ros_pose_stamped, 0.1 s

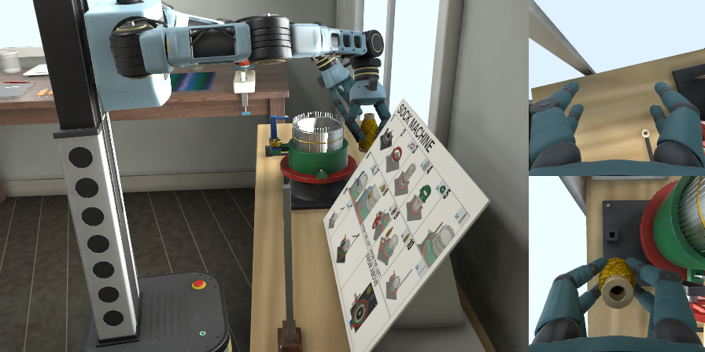R 593 -218 864, -7 -42 -90, -99 16 0, 21, tips 19 -19 130, 19 18 130, -19 22 131, -19 -21 130. L 622 -18 874, 48 -21 -85, -39 -92 1, 100, tips 19 58 131, 19 -58 131, -19 -58 131, -19 58 131. Base. Camera 170 -1356 1321, 13 90 -42, 99 -16 -4
right_pose: {position: {x: 0.5933, y: -0.2182, z: 0.8640}, orientation: {x: 0.631, y: -0.744, z: 0.141, w: 0.167}}
right_gripper: {position: 0.0208}
right_thumb: {thumb_x: 0.0190, thumb_y: -0.0188, thumb_z: 0.1301}
right_index: {index_x: 0.0186, index_y: 0.0182, index_z: 0.1299}
right_middle: {middle_x: -0.0186, middle_y: 0.0217, middle_z: 0.1306}
right_ring: {ring_x: -0.0186, ring_y: -0.0210, ring_z: 0.1302}
left_pose: {position: {x: 0.6216, y: -0.0182, z: 0.8745}, orientation: {x: 0.944, y: -0.192, z: 0.263, w: 0.056}}
left_gripper: {position: 0.1001}
left_thumb: {thumb_x: 0.0188, thumb_y: 0.0582, thumb_z: 0.1315}
left_index: {index_x: 0.0186, index_y: -0.0581, index_z: 0.1311}
left_middle: {middle_x: -0.0186, middle_y: -0.0583, middle_z: 0.1312}
left_ring: {ring_x: -0.0186, ring_y: 0.0579, ring_z: 0.1306}
base: {forward: 0.0000, left: 0.0000, turn_left: 0.000}

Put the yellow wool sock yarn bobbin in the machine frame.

right_pose: {position: {x: 0.5931, y: -0.2170, z: 0.8611}, orientation: {x: 0.634, y: -0.747, z: 0.126, w: 0.155}}
right_gripper: {position: 0.0054}
right_thumb: {thumb_x: 0.0181, thumb_y: -0.0055, thumb_z: 0.1258}
right_index: {index_x: 0.0206, index_y: -0.0039, index_z: 0.1202}
right_middle: {middle_x: -0.0166, middle_y: -0.0083, middle_z: 0.1156}
right_ring: {ring_x: -0.0166, ring_y: 0.0070, ring_z: 0.1162}
left_pose: {position: {x: 0.6216, y: -0.0182, z: 0.8746}, orientation: {x: 0.944, y: -0.192, z: 0.263, w: 0.056}}
left_gripper: {position: 0.0999}
left_index: {index_x: 0.0186, index_y: -0.0580, index_z: 0.1311}
left_middle: {middle_x: -0.0186, middle_y: -0.0583, middle_z: 0.1311}
left_ring: {ring_x: -0.0186, ring_y: 0.0580, ring_z: 0.1306}
